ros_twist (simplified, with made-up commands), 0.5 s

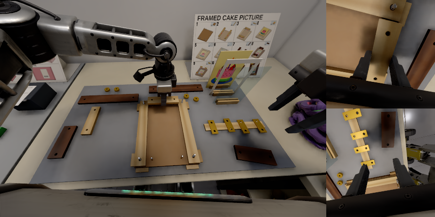R 254 -263 203, 1 0 -100, -100 -9 -1, 48. L 426 13 59, 0 0 -100, 100 9 0, 35. Base. Head 2 53. Camera 114 3 406, 60 2 -80, 4 -100 0

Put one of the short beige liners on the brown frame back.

right_twist: {linear: {x: 0.000, y: 0.000, z: 0.000}, angular: {x: 0.00, y: 0.00, z: 0.00}}
right_gripper: {position: 0.048}
left_twist: {linear: {x: 0.000, y: 0.000, z: -0.044}, angular: {x: 0.00, y: 0.00, z: 0.00}}
left_gripper: {position: 0.025}
cmd_vel: {linear: {x: 0.000, y: 0.000}, angular: {z: 0.000}}
head: {pan: 0.00, tilt: 0.00}
